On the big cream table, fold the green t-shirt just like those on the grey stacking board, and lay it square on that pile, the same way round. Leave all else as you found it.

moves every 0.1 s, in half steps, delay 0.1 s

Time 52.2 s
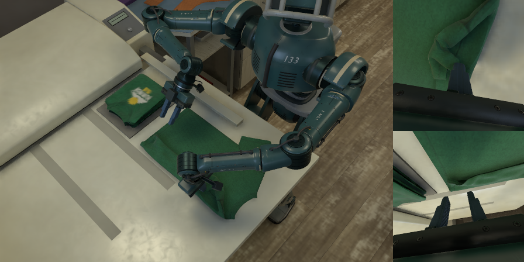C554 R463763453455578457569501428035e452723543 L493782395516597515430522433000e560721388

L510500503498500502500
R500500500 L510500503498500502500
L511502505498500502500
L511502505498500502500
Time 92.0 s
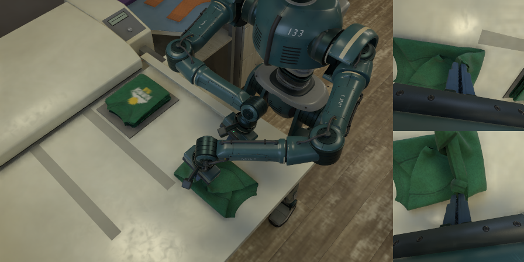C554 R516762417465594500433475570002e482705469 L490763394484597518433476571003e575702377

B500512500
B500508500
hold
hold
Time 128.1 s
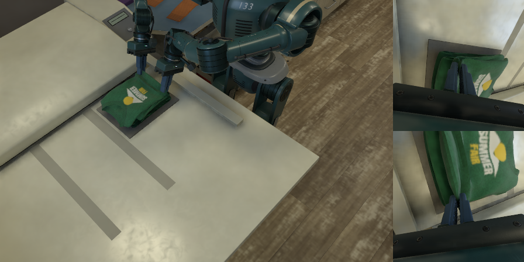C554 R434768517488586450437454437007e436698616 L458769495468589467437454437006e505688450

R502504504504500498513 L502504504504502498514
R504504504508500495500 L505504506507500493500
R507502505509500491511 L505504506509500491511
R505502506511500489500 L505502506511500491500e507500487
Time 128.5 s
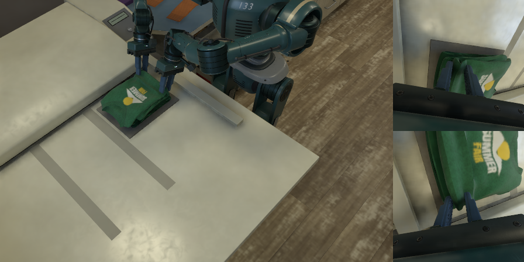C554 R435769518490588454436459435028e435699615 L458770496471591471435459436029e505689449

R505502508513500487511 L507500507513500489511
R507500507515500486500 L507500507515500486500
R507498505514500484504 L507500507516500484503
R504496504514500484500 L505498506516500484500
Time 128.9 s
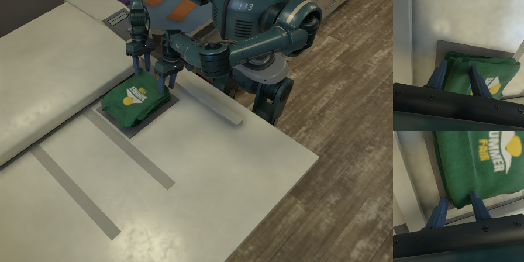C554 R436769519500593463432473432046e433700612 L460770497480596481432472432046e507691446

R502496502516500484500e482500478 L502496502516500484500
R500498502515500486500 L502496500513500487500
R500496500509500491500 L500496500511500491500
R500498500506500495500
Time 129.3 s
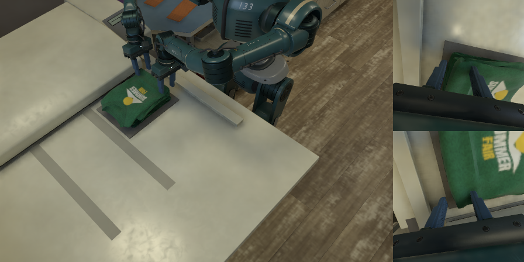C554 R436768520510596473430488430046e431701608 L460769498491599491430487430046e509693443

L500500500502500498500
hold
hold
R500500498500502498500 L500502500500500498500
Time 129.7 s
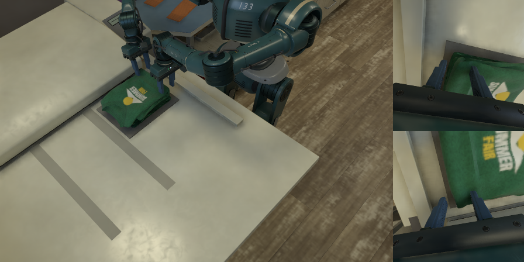C554 R436768520511596475430490429046e430701607 L460769498492599493430490430046e509693443

R498500496502502498500 L498504498
R498504496502500498500 L496506496
R498508496 L496510496
R498510498 L498512498
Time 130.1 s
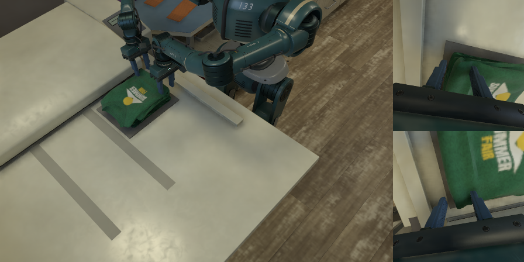C554 R436769519513596475430491430046e429701606 L460770497493600493430490430046e508694443

R498510498 L498512498
R500510500 L498510498
R500508500 L500506500
L500504500
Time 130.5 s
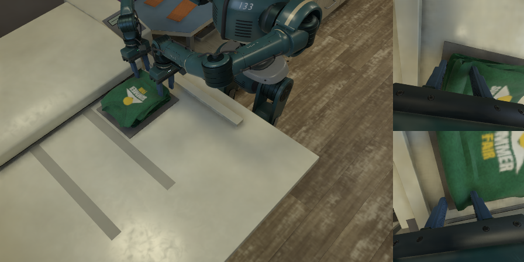C554 R436771519513596475430491430046e429702606 L459773497493600493430490430046e508696443

L500502500
hold
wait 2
R502500504 L502500502
R505500506 L505500506
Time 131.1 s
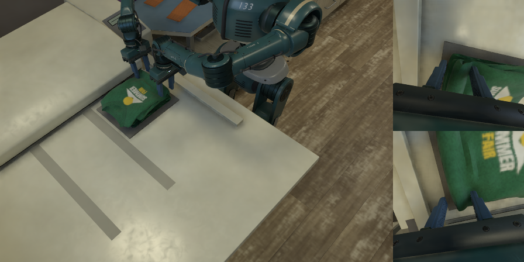C554 R436771519513596475430491430046e429702606 L460773497493600493430490430046e508696443

R507500505 L507500505
R507502505 L507500507502500498500
R507502505 L507500507
R507500507 L507500507
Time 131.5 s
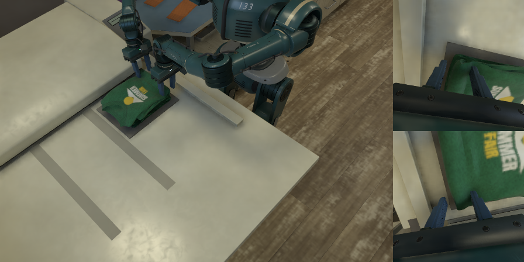C554 R437771520512596475430491430047e430702607 L461773498494600494430491429046e508696444

R505500508 L507500505
R505500506 L505500506
hold
hold
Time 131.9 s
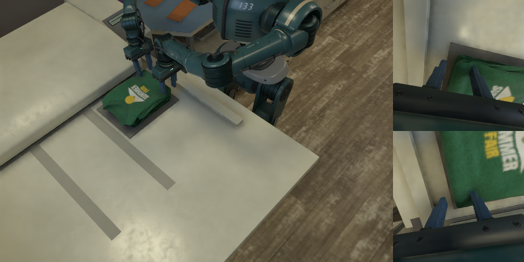C554 R438771521512596475430491430046e431701608 L462773499494600494430491430046e508696444

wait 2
R502500502 L502500504
R504500504 L505500506
R505500506 L505500506
R505500506 L504502504
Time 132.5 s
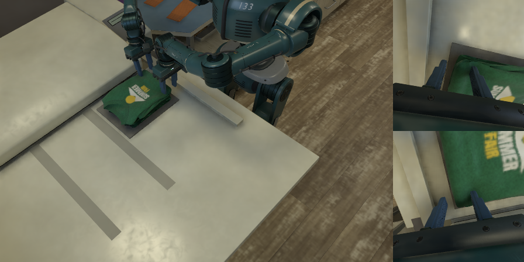C554 R439771522512596475430491430046e431701609 L462772500494600494430491429046e508696444

R505500506 L504502504
R504500504 L504500504
R502496502 L504496504
R500492502 L502492502
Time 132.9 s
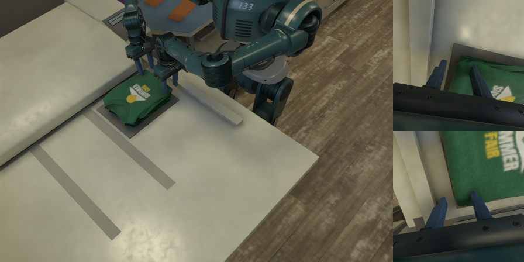C554 R440771523513596475430491430046e431701610 L463772501494600494430491430046e508696444

R500486500 L500486500
R500482500e502498500 L500482500e500482500
R500488500e500496502 L500486500
hold
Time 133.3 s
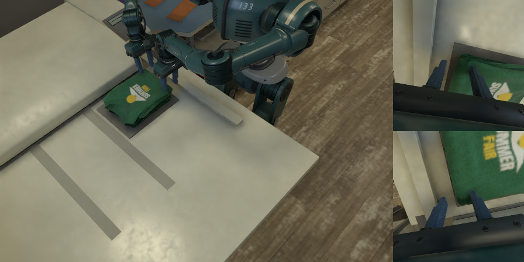C554 R440768523513596475430491430046e432700610 L463769501494600494430491430046e508693444

hold
R500500500
R500498500500500500540 L498498498500500500534
R498486498502500502540 L497486494
R495472494504500502540 L499472488
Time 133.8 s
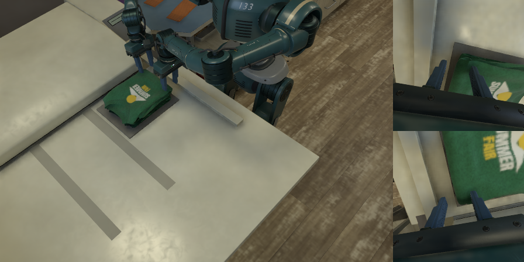C554 R440767523512596476430491430052e432700610 L463769501494600494430491430052e508692444

R495464490506498503540 L498464484
R495462486506498503540 L498460480502500498500
R494460485506498503535 L499458476
R492460481507498505500 L501458470502502498500
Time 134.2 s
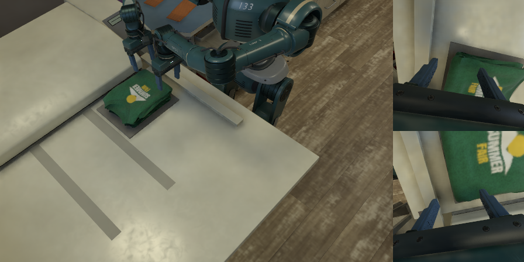C554 R439758520510598481431493428093e429699606 L463759496495600494430492429080e511688440

R491460475509498505500 L502458464504502498500
R491460471508498503500 L504460457
R488462465509498505500 L505464453502500498500
R488464461509498505500 L507468451502502498500
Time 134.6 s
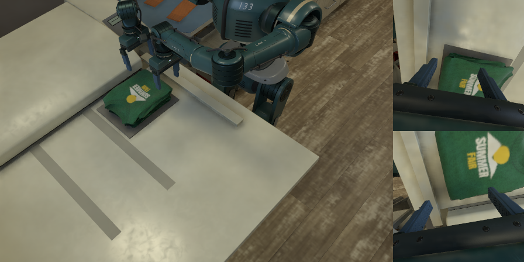C554 R437750515507599486432495427110e424699596 L463751488496600496429495430080e517684433

R489470457509498505500 L508472445502502498500e533482468
R489474455509498505500 L512476440502500498500
R489478453509498505500 L512482440502500498500
R489482451508498503500 L512486442502500498500
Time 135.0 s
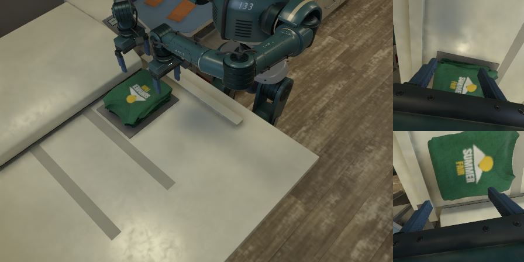C554 R434743505504600493434497425110e419698581 L465745476498600498428497430080e525682426

R487486453506498503500 L512490442502500498500
R489488457506498503500 L512494444502502498500
R492490459504498504500 L513496450
R492494465504500504500 L510498459502500498500
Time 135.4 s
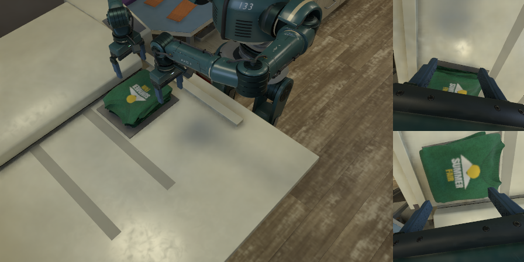C554 R432740495501600499435500424110e417697568 L468743463499600499428499431080e532682420

R496498480 L506500477
R497500494
hold
hold
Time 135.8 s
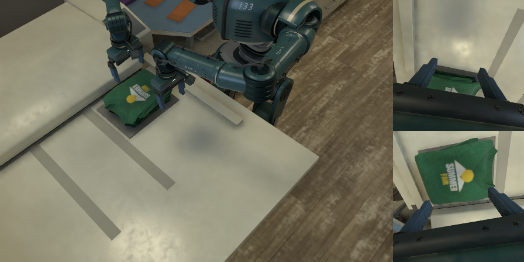C554 R431739491500600501435501424110e417697565 L469743459500600500428500431080e534683418

R504498502 L508500495500500500530
R507496507 L515498490
R511492513 L527496485e525490487
R518490518 L536494480
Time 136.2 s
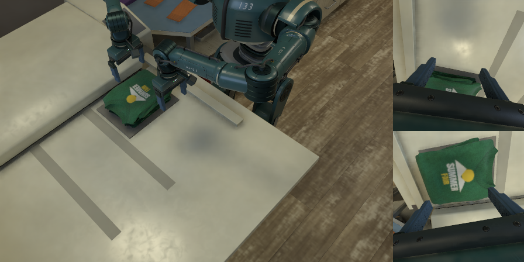C554 R432739493500600500434500424110e417696566 L471743457500600500428500431095e537682417

R523488524 L545494473
R527486527 L553494468
R529484531 L559492464
R532484533 L563492463
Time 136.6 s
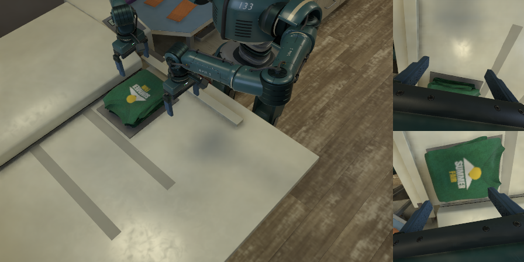C554 R437736498500600500435500424110e417695570 L482741451500600500428500431110e550682411

R530484533500500500500 L565492463500500500500e574496480
R530484533e502486522 L563492463e575494484
R529484531 L559492466
R527484527 L555494468
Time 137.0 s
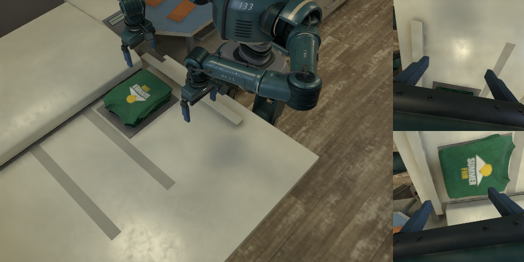C554 R444732506500600500435500424110e418693575 L496739442499600500428499431110e566681407

R523486524 L549494471
R520488520 L540494476
R514494517 L528496483
R509496511 L517498490
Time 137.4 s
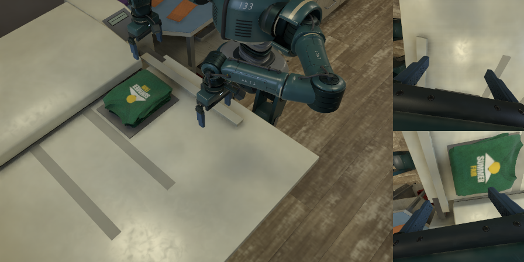C554 R449730511500600500435500424110e418692578 L506738436500600500428500431110e577682407

L508500495
hold
hold
L500500500
